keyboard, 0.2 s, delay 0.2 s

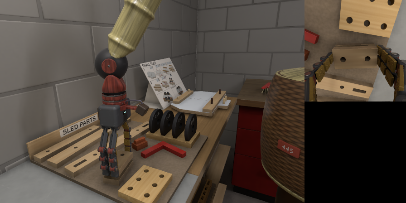R -105 330 500, 0 100 0, -30 0 -95, 99. Base. Camera 390, -1 29 96, 100 3 0

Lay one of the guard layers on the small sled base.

> d13 r40 w14 x9
